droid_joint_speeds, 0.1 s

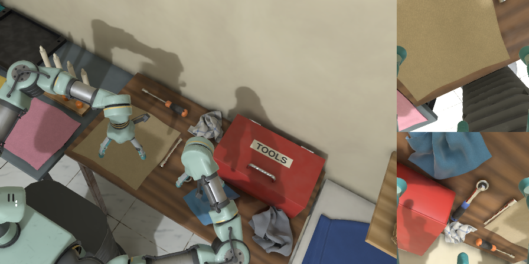R joints 90 54 -62 111 140 -139 18, 491 -300 180, 26 0 -97, 0 100 0, 142, tips 0 -82 147, 71 41 147, -71 41 147. L joints 109 11 -95 95 -105 106 -41, 454 -15 143, 0 0 -100, 0 -100 0, 142, tips 0 82 147, 71 -41 147, -71 -41 147. Torso joints 243. Base. Camera 16 -439 1232, 49 18 -85, 49 -87 10

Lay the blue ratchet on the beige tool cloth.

[0.04, 0.01, -0.02, 0.06, 0.03, 0.00, 0.05, 0.00, 0.000, 0.000, 0.000, 0.000, 0.000, 0.000, 0.000, 0.000, 0.000, 0.01, 0.03, 0.02, 0.07, 0.00, 0.00, 0.05, 0.00, 0.000, 0.000, 0.000, 0.000, 0.000, 0.000, 0.000, 0.000, 0.000, 0.000, 0.202, -0.055, 0.00]
